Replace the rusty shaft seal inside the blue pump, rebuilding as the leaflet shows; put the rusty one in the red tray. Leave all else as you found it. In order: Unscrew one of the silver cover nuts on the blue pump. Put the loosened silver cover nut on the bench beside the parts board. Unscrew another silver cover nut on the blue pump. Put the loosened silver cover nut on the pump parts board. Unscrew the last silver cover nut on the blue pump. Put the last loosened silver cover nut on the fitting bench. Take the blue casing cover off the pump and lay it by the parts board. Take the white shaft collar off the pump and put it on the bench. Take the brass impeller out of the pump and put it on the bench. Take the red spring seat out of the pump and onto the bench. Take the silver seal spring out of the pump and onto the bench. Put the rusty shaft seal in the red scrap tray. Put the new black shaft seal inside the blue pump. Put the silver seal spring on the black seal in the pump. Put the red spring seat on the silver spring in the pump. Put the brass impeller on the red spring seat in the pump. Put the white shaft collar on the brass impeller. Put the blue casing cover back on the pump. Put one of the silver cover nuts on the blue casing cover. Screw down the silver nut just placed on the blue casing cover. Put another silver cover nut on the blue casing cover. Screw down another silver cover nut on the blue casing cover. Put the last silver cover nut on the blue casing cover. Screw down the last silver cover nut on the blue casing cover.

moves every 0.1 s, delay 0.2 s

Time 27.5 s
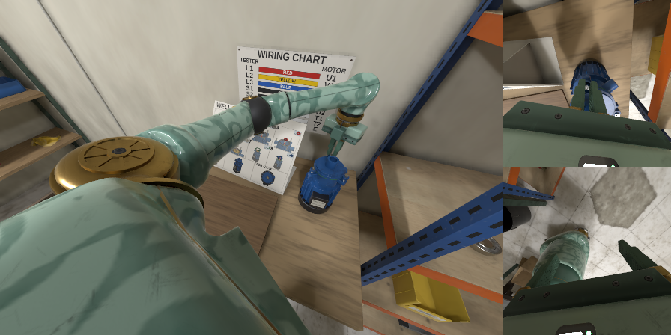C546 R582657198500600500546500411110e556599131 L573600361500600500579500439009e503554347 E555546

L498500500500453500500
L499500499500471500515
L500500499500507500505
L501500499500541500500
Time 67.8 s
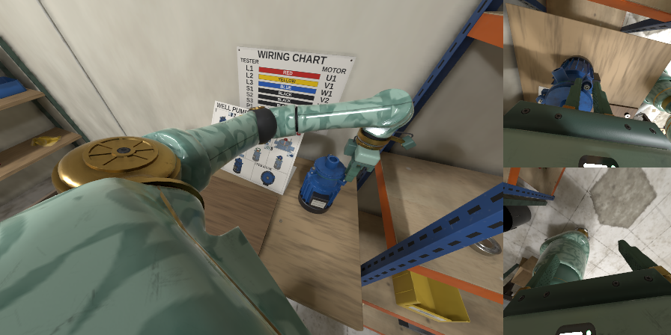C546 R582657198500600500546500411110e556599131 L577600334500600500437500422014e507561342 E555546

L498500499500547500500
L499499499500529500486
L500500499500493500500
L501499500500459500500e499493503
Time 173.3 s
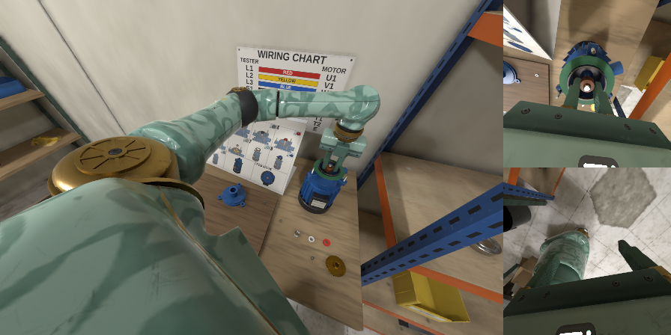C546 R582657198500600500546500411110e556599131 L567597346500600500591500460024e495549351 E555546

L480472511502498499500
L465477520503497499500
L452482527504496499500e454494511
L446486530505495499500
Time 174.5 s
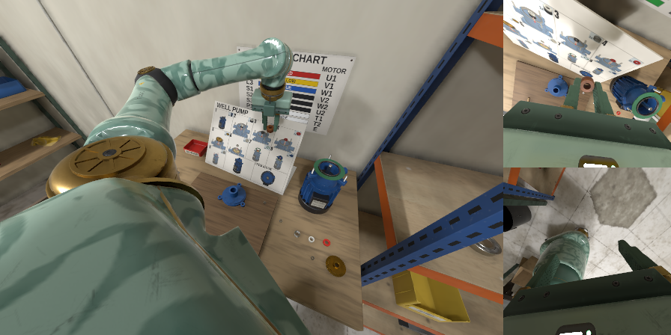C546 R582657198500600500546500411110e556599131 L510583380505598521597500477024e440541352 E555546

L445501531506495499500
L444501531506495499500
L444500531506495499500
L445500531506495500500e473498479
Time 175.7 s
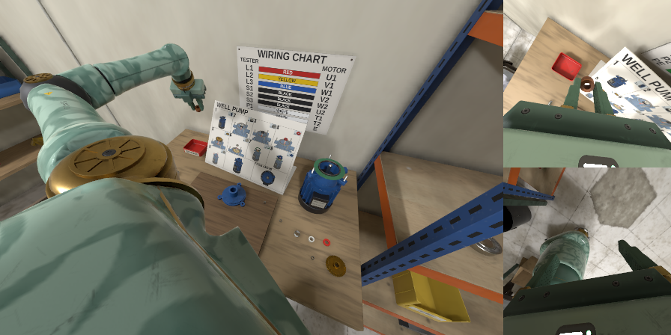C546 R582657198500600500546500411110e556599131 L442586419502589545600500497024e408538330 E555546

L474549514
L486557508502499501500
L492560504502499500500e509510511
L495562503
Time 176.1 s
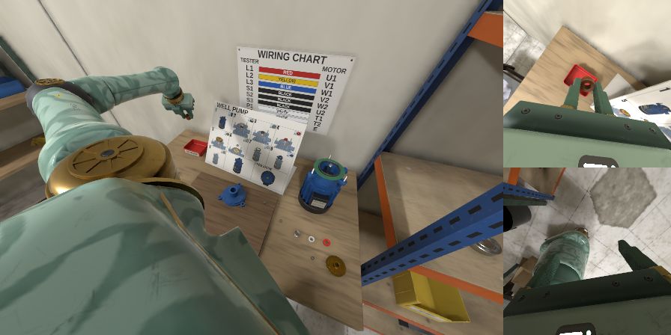C546 R582657198500600500546500411110e556599131 L429605426500587549600500500024e409540332 E555546

L496559502
L498542501
L500523500
L501509500500499500500
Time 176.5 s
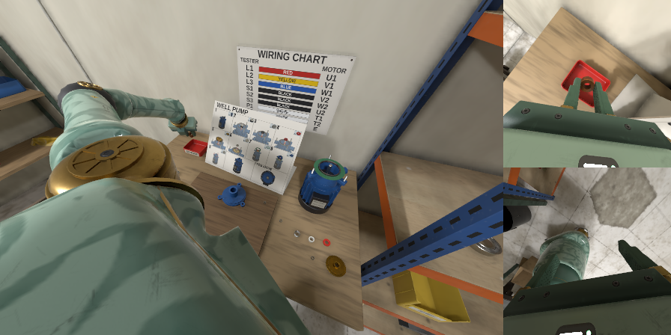C546 R582657198500600500546500411110e556599131 L427630427500587550600500501024e416544338 E555546

L501503500
L501501499500500500500
hold
hold
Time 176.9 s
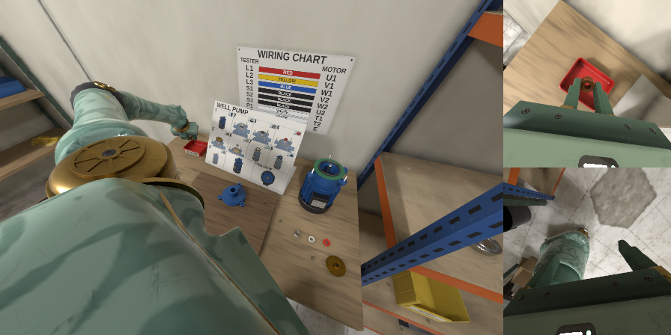C546 R582657198500600500546500411110e556599131 L427631427499587550600500502024e418544340 E555546

L500499500
hold
hold
hold
hold
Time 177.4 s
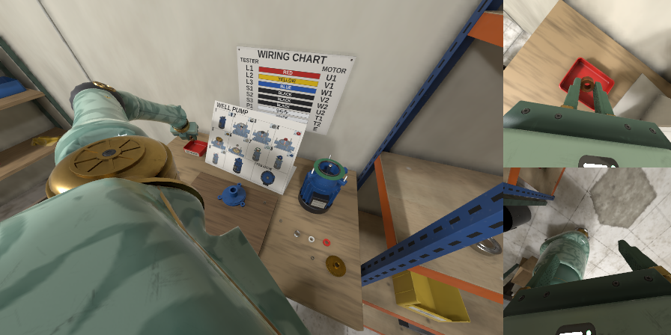C546 R582657198500600500546500411110e556599131 L427631427499587550600500501024e418544340 E555546

L501500499
hold
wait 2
L501504501
L503509502
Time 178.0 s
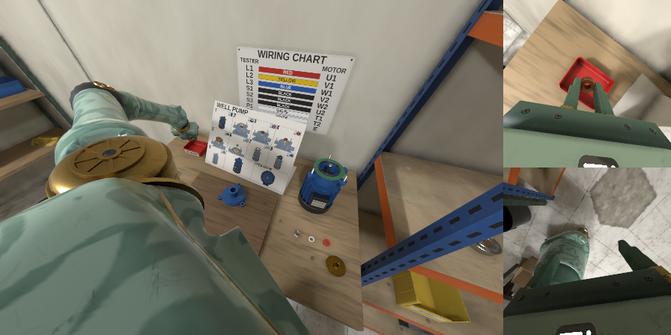C546 R582657198500600500546500411110e556599131 L427631427499587550600500501024e418544340 E555546

L503517503
L502524502
L501526501
L500523501
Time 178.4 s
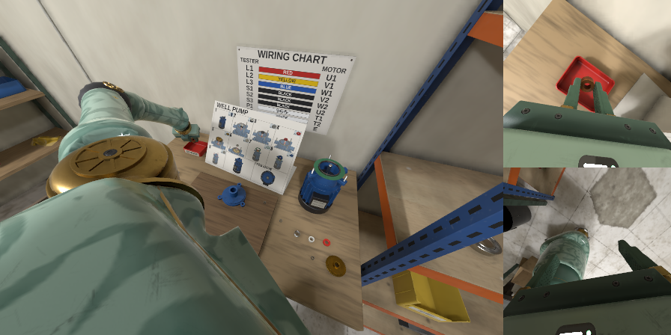C546 R582657198500600500546500411110e556599131 L428639428500587550600500501024e424546344 E555546

L499516500
L499509500
L500503500
hold
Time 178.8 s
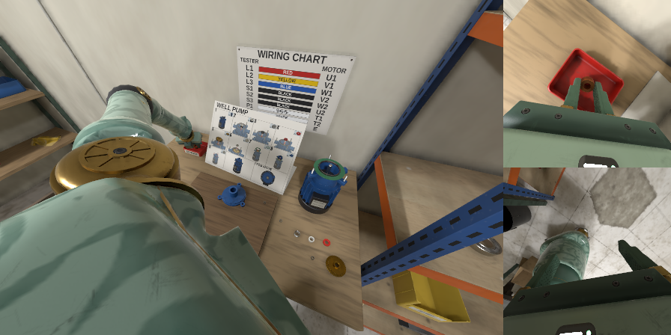C546 R582657198500600500546500411110e556599131 L428646428499587550600500501024e431549348 E555546

hold
L500500499500500500515
L500500499500500500511
hold
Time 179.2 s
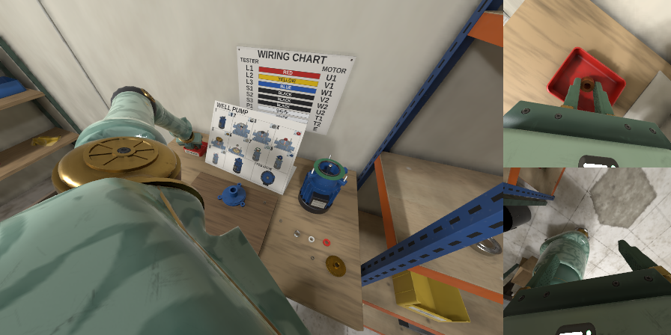C546 R582657198500600500546500411110e556599131 L428646428500587550600500501026e431549348 E555546

L500499500
hold
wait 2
L500492498
L500483495
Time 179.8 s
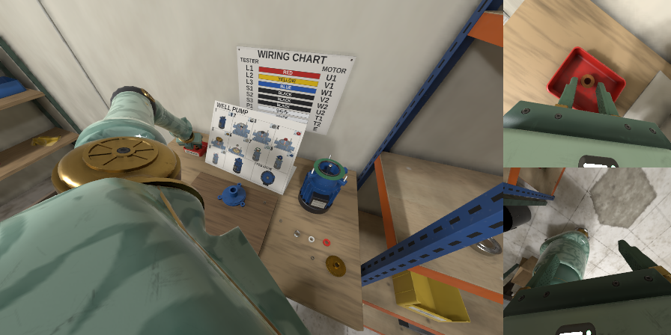C546 R582657198500600500546500411110e556599131 L428646428500587550600500501035e431549348 E555546

L500473489499500500500
Re500500500 L501466482498501500503e462485474
L504466466495502500500
L508471450491503500500
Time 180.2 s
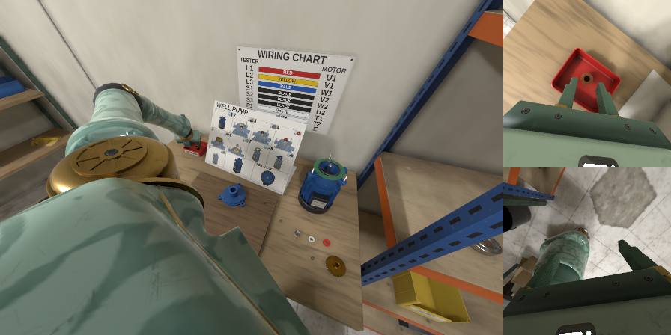C546 R582657198500600500546500411110e556599131 L429636423500587549600500501038e418544340 E555546

L514475441489504500500
L520480440488504500503
L530485444488504500500e486487480
L540490449489504500500e495492492
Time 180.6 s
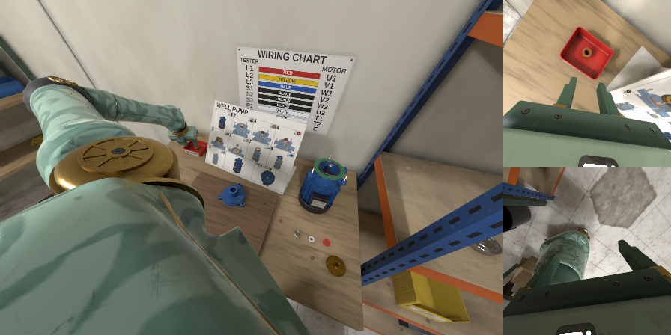C546 R582657198500600500546500411110e556599131 L434625401501593537600501497041e405536326 E555546

L549495456490504500500e503496504
L553499462491504500500e510499514
L557502465491504501500e517504522
L558503466492503501500e521507526
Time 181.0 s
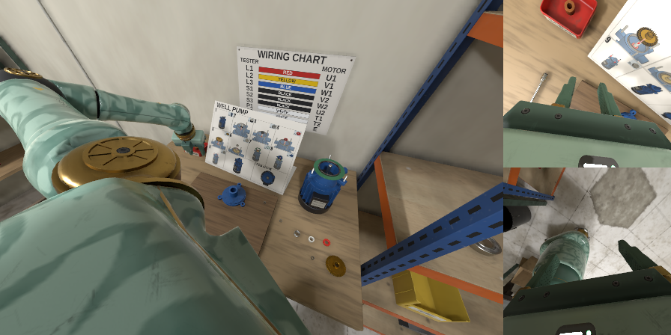C546 R582657199500600500546500411110e556599131 L450622384502597526600500492041e405534326 E555546

L559503467492503501500e524511528
L558502468492503500500
L558502468492503500500
L557501468492503501500
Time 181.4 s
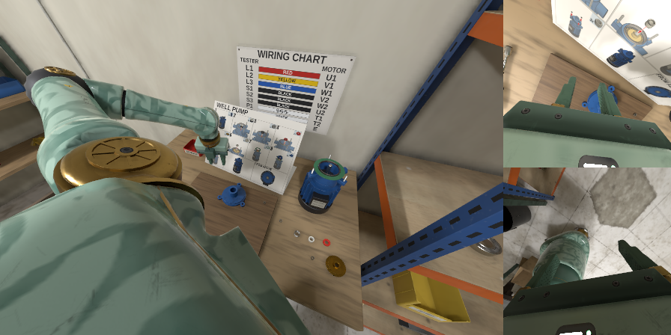C546 R582657198500600500546500411110e556599131 L474622370501599515599501487041e415538337 E555546

L557501469493503501500
L555501470493503500500
L545501475494503500500
L531501483496502500500
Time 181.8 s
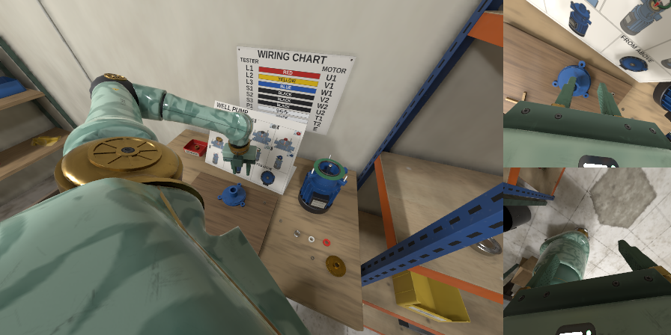C546 R582657198500600500546500411110e556599131 L499623356500600505599501483041e433545349 E555546

L516500491
L505499497
hold
hold
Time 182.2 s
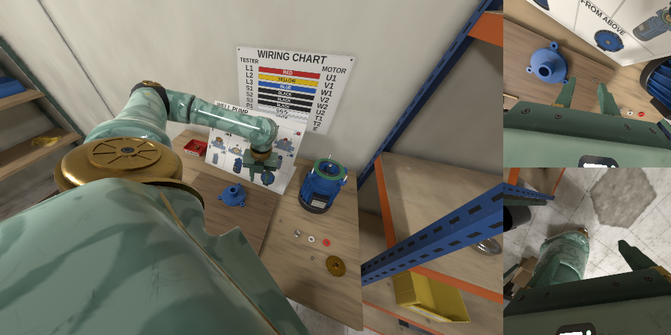C546 R582657198500600500546500411110e556599131 L510623350500600500598500481041e441548352 E555546

L500500500
hold
B498499500
B494494500
B488488500
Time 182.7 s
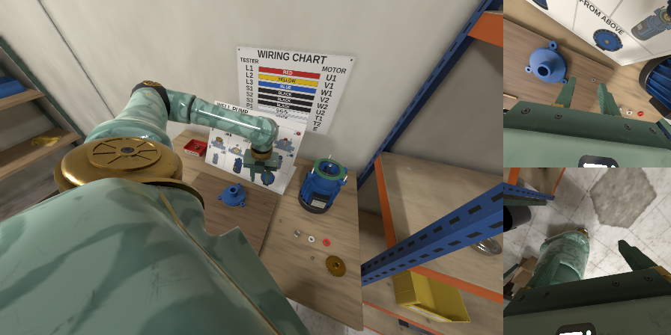C546 R582657198500600500546500411110e556599131 L510623350500600500598500481041e440548352 E555546

B481483500
B475478500
B470473500
B467469499
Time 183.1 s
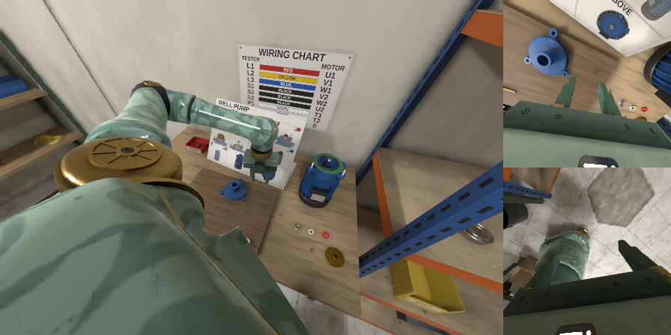C546 R582657198500600500546500411110e556599131 L510623350500600500598500481041e440548352 E555546

B464467499
B463466500
B464466500
B465468500
